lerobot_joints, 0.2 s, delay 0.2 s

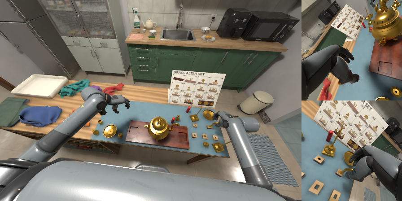R joints -13 32 1 107 28 -55 5, 481 -414 121, 0 -1 -100, 100 0 0, 31, tips 16 23 124, 26 71 125, 6 71 125, -13 40 66. L joints -7 50 -12 128 54 -64 -13, 454 233 214, 0 1 -100, -70 71 0, 52, tips 17 -12 123, 27 -81 125, 6 -81 125, -13 -40 66. Torso joints 806. Base. Camera 124 8 773, 60 7 -80, 11 -99 0
{"right_j1.pos": -13.2, "right_j2.pos": 31.5, "right_j3.pos": 1.2, "right_j4.pos": 106.6, "right_j5.pos": 28.2, "right_j6.pos": -55.2, "right_j7.pos": 4.8, "right_grip.pos": 32, "right_thumb_x.pos": 16.4, "right_thumb_y.pos": 23.3, "right_thumb_z.pos": 124.1, "right_index_x.pos": 25.7, "right_index_y.pos": 70.7, "right_index_z.pos": 124.9, "right_middle_x.pos": 5.6, "right_middle_y.pos": 70.5, "right_middle_z.pos": 124.6, "right_ring_x.pos": -13.1, "right_ring_y.pos": 40.1, "right_ring_z.pos": 66.3, "left_j1.pos": -7.3, "left_j2.pos": 49.6, "left_j3.pos": -12.0, "left_j4.pos": 128.4, "left_j5.pos": 54.2, "left_j6.pos": -64.5, "left_j7.pos": -12.8, "left_grip.pos": 54, "left_thumb_x.pos": 16.6, "left_thumb_y.pos": -12.3, "left_thumb_z.pos": 123.4, "left_index_x.pos": 26.7, "left_index_y.pos": -81.0, "left_index_z.pos": 124.9, "left_middle_x.pos": 5.6, "left_middle_y.pos": -80.8, "left_middle_z.pos": 124.8, "left_ring_x.pos": -13.1, "left_ring_y.pos": -40.1, "left_ring_z.pos": 66.2, "t1.pos": 805.8, "forward.pos": 0.0, "left.pos": 0.0, "turn_left.pos": 0.0}

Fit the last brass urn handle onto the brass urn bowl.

{"right_j1.pos": -12.3, "right_j2.pos": 30.1, "right_j3.pos": -0.8, "right_j4.pos": 100.7, "right_j5.pos": 27.6, "right_j6.pos": -50.2, "right_j7.pos": 2.8, "right_grip.pos": 21, "right_thumb_x.pos": 16.4, "right_thumb_y.pos": 30.3, "right_thumb_z.pos": 124.1, "right_index_x.pos": 24.7, "right_index_y.pos": 64.7, "right_index_z.pos": 124.8, "right_middle_x.pos": 5.6, "right_middle_y.pos": 65.5, "right_middle_z.pos": 124.6, "right_ring_x.pos": -13.3, "right_ring_y.pos": 40.1, "right_ring_z.pos": 66.4, "left_j1.pos": -7.3, "left_j2.pos": 49.6, "left_j3.pos": -12.0, "left_j4.pos": 128.4, "left_j5.pos": 54.2, "left_j6.pos": -64.4, "left_j7.pos": -12.8, "left_grip.pos": 55, "left_thumb_x.pos": 16.7, "left_thumb_y.pos": -12.1, "left_thumb_z.pos": 123.3, "left_index_x.pos": 27.0, "left_index_y.pos": -81.2, "left_index_z.pos": 124.9, "left_middle_x.pos": 5.6, "left_middle_y.pos": -80.9, "left_middle_z.pos": 124.7, "left_ring_x.pos": -13.3, "left_ring_y.pos": -39.9, "left_ring_z.pos": 65.7, "t1.pos": 805.8, "forward.pos": 0.0, "left.pos": 0.0, "turn_left.pos": 0.0}
